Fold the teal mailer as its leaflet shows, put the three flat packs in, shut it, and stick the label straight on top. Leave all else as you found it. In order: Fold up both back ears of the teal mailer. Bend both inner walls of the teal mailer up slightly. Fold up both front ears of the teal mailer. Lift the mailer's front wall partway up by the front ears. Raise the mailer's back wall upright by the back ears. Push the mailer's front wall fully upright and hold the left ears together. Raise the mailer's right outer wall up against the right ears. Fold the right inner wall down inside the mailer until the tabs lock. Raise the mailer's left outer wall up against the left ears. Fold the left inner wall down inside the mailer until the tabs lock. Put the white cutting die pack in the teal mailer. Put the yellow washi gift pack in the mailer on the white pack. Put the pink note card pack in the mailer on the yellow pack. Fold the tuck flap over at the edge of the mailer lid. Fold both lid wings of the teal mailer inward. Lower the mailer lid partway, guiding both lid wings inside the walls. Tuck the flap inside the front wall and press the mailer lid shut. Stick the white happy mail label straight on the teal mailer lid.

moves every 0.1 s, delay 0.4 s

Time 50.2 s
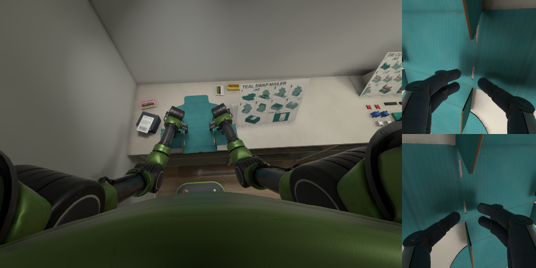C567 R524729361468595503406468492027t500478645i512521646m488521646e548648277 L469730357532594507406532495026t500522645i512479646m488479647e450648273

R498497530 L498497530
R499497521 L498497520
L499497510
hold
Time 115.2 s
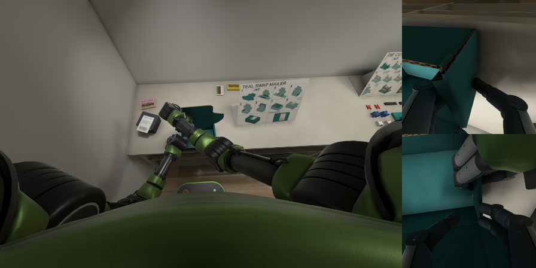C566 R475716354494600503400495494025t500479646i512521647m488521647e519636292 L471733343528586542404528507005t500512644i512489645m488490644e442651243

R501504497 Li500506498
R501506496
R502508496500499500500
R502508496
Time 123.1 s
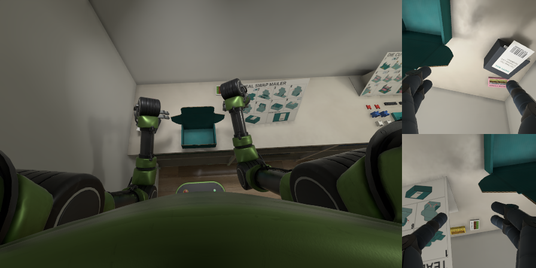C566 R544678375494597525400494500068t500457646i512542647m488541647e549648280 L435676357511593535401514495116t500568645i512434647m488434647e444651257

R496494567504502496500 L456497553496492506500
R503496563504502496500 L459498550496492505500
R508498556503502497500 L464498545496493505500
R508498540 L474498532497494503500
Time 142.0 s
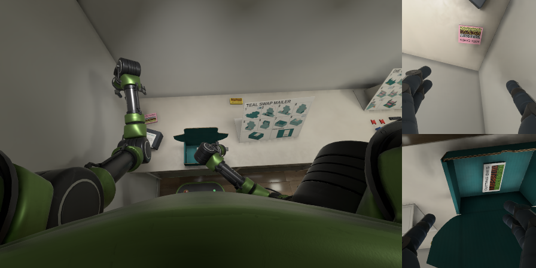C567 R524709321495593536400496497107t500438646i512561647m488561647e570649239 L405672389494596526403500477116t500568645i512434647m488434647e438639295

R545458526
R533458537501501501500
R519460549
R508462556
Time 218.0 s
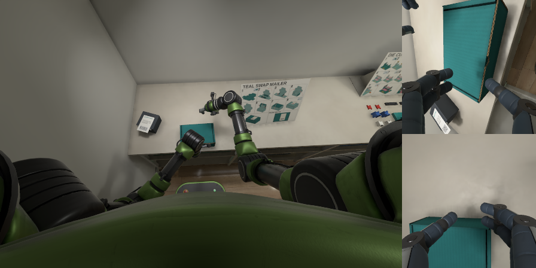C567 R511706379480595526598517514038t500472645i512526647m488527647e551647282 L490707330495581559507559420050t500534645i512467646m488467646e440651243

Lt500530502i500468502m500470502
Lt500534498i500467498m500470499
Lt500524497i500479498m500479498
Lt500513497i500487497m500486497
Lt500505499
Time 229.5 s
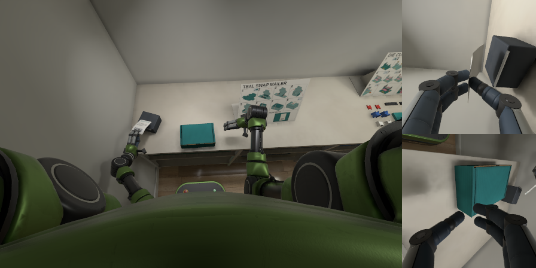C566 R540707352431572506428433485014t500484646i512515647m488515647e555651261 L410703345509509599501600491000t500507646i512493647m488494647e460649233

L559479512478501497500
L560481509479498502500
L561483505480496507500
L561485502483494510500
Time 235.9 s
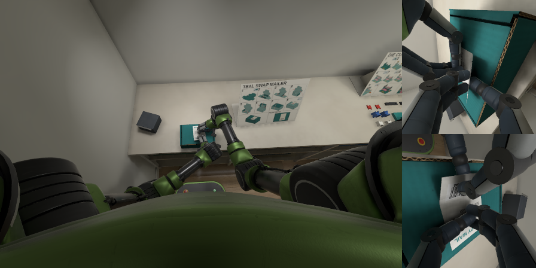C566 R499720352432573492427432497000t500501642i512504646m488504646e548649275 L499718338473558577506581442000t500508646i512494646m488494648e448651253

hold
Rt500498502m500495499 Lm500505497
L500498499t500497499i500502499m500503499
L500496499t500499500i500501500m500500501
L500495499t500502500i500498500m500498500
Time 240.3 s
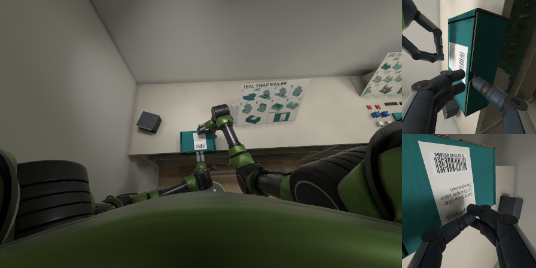C566 R500714348433574493426432497000t500501643i512505646m488505647e550650270 L498721312493550586504587450008t500513645i512487646m488489647e426649242

R500499499500500500500t500495502m500499499 L498509517
L498504519
Rt500496501i500499499 L499500521
L498500522m500499500
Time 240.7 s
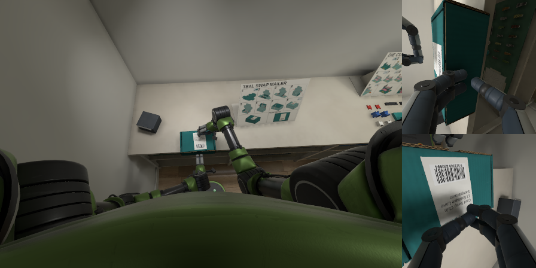C566 R499714346432573493427432497000t500501643i512505647m488505647e550650267 L498730313494550586503587450005t500512645i512489646m488489647e429650243

L498500522
Rt500498501i500499499m500498499 L498500522
R500500499 L499499522
Rt500497501 L499499521
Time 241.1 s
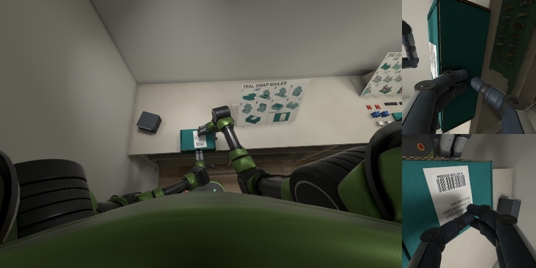C566 R500713346432573493427432497000t500499643i512505647m488505647e551650267 L497732319494550586503586450005t500512645i512489646m488490647e432650243

Rm500499499 L499497514m500498500
L500494505
L500490492
L501487483
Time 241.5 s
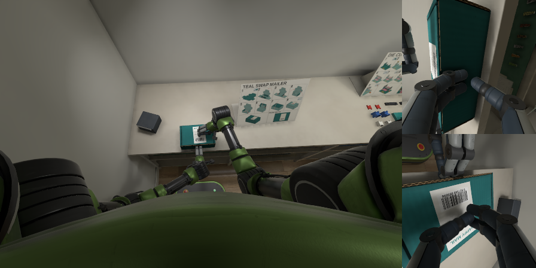C566 R500713346432573493427432497000t500499643i512505646m488505647e551650267 L497732327494550586503586450005t500512645i512489646m488490646e436651243

L500490484
L500494489m500501500
Rt500497501i500500499
Ri500501500
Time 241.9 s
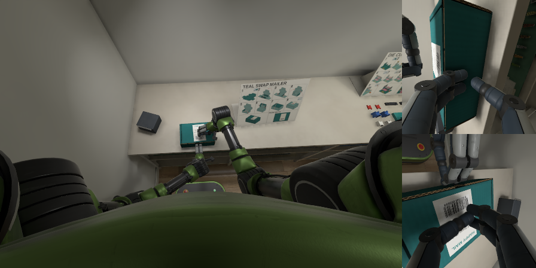C566 R500713345432573493427432497000t500499642i512505646m488505646e550650267 L497730328494550586503586450006t500512645i512489646m488488646e436651243

hold
hold
hold
Rm500500499
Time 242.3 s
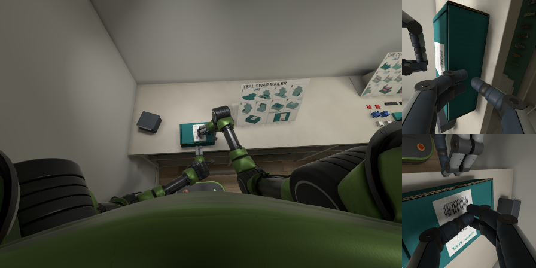C566 R500713345432573493427432497000t500499642i512505646m488505646e551650267 L497728325494550586503586450005t500512645i512489646m488489646e433650242

Rt500497501m500501500 L500499498
Rm500501500
Rm500500501
Rt500496502m500499500
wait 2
R500507493 L491491490t500509500i500491500m500491500
R501513489500499500500 L481483479t500517500i500483500m500483500
R501518488 L470473467501499500500t500516500
R500517491 L464468461
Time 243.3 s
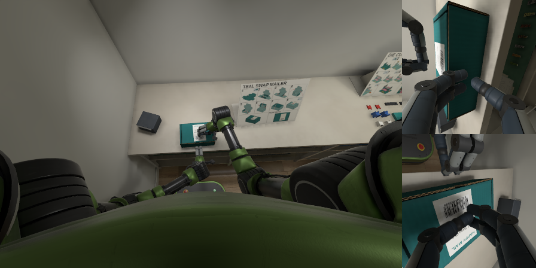C566 R500713345432573493427432497000t500498642i512505646m488505646e551650267 L497728324494550586503586450005t500512645i512489646m488489646e433650242

R499517495t500498501 L464467461
R500516497i500499500 L468471466
Rt500502499i500496498m500497498 L478480477
R501507499t500502499i500495498m500496498
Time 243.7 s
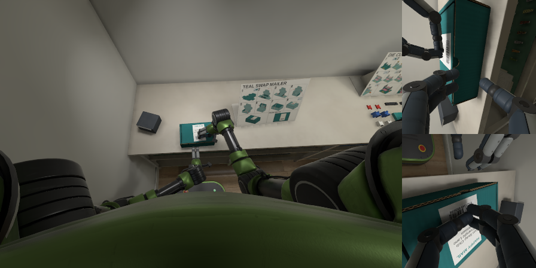C566 R500718343432573492427432497000t500497642i512506646m488505646e551651265 L489721316494550586504587450037t500528646i512474646m488474646e422648236

Rt500502500i500494498
R500503499t500499502i500497499m500496499
R500493499
R501481500
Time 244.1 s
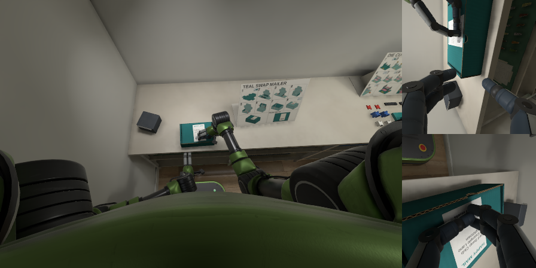C566 R500721343432573493427432496000t500500641i512506646m488506646e551651266 L481714308493550587504587450040t500529646i512472646m488472646e410643234

R508470502501500500500t500493503i500502500m500501500 L500499500
R518464505503500500500t500482503i500512500m500512500
R533464507506500500500t500477503i500519501m500515500
R545465510508500501500t500480502i500517500m500517500
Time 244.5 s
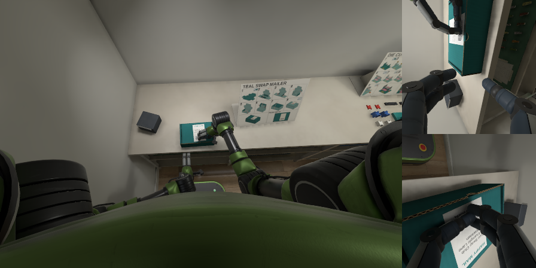C566 R500720342432573492427432497000t500499642i512506647m488505647e551651265 L481713307493550587504587451040t500529646i512472646m488472646e410643233

R553467513509500501500
R556468514509500501500t500495500m500507500
R551472512509500501500
R543476510508500500500
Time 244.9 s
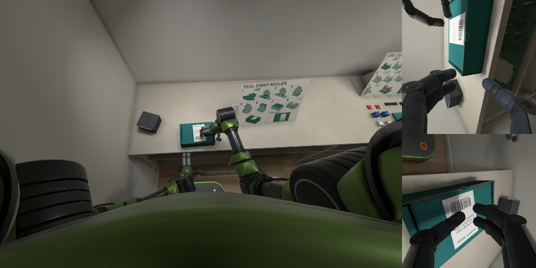C566 R509708345432573496427432493023t500479646i512521647m488518647e553651262 L481713307493550587504587451040t500529646i512472646m488472646e410643233

R528485506
hold
R505497500
hold
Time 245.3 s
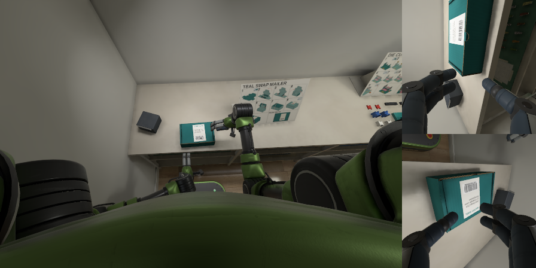C566 R525699349431572504428432487034t500474646i512525647m488525647e554651259 L481713307493550587504587451040t500529646i512472646m488472646e410643233

hold
hold
hold
hold
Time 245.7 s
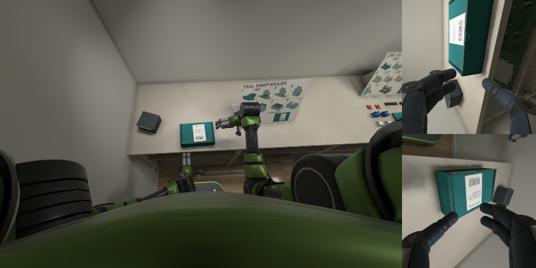C566 R529697350431573505428433485034t500474646i512525647m488525647e554651259 L481713308493550587504587451040t500529646i512472646m488472646e410643233

hold
hold
hold
hold
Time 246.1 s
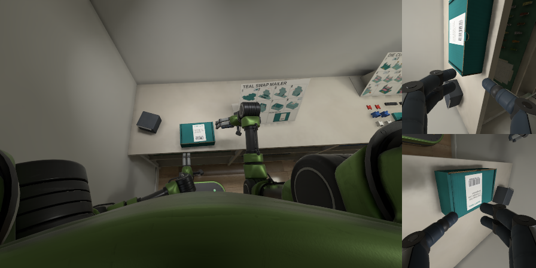C566 R529697350432573505428433485034t500474646i512525647m488525647e554651259 L481713308493550587504587451040t500529646i512472646m488472646e410643233

hold
hold
hold
hold
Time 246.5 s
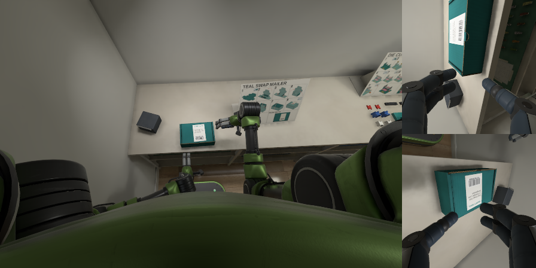C566 R529697350432573505428433485034t500474646i512525647m488525647e554651259 L481713308493550587504587451040t500529646i512472646m488472646e410643233

done
